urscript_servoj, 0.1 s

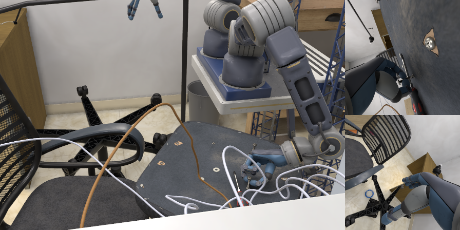R joints -19 -14 10 132 -29 32 50, 521 8 951, 0 0 -100, 100 0 0, 81, tips 13 -10 103, 18 89 104, 3 90 105, -11 90 102. L joints 72 59 -31 105 -99 -92 -49, 340 582 679, 69 41 -60, -54 84 -4, 0, tips 15 -29 90, 16 -45 91, 5 -38 55, -8 -35 49. Torso joints 359. Camera 651 1224 1289, -16 -84 -51, -98 18 1
servoj([-0.3336, -0.2424, 0.1749, 2.2996, -0.5022, 0.5623, 0.8732]) # right
rq_move(0) # right
set_thumb([0.013, -0.010, 0.103]) # right
set_index([0.018, 0.089, 0.104]) # right
set_middle([0.003, 0.090, 0.105]) # right
set_ring([-0.011, 0.090, 0.102]) # right
servoj([1.2502, 1.0355, -0.5446, 1.8252, -1.7264, -1.6109, -0.8514]) # left
rq_move(255) # left
set_thumb([0.015, -0.029, 0.090]) # left
set_index([0.016, -0.045, 0.091]) # left
set_middle([0.005, -0.038, 0.055]) # left
set_ring([-0.008, -0.035, 0.049]) # left
set_torso([0.359])

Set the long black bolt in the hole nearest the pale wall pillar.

servoj([1.2501, 1.0359, -0.5440, 1.8239, -1.7260, -1.6111, -0.8504]) # left
rq_move(203) # left
set_thumb([0.014, -0.017, 0.091]) # left
set_index([0.015, -0.059, 0.091]) # left
set_middle([0.005, -0.037, 0.058]) # left
set_ring([-0.008, -0.035, 0.052]) # left
